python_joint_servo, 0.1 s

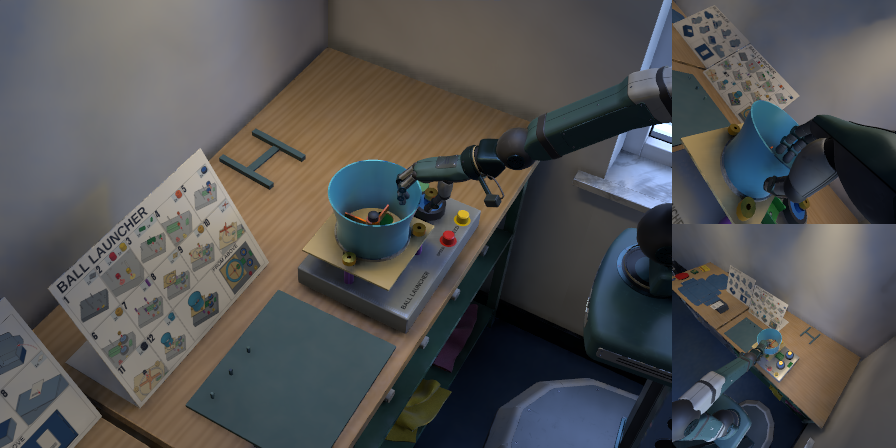R joints -10 -5 135 -4 0, 521 97 1061, 28 5 -96, 94 17 29, 34, tips 16 22 125, 24 73 125, 6 70 125. Torso joints 602. Base. Camera 190 1210 2249, 28 -62 -74, -91 -42 0
arm.servo_j([-0.175, -0.090, 2.358, -0.064, 0.000])
arm.gripper.move(0.034)
arm.move_thumb(0.016, 0.022, 0.125)
arm.move_index(0.024, 0.073, 0.125)
arm.move_middle(0.006, 0.070, 0.125)
torso.move(0.602)
base.move(0.000, 0.000, 0.000)

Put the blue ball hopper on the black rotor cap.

arm.servo_j([-0.175, -0.091, 2.357, -0.061, 0.000])
arm.gripper.move(0.032)
arm.move_thumb(0.016, 0.023, 0.125)
arm.move_index(0.023, 0.070, 0.125)
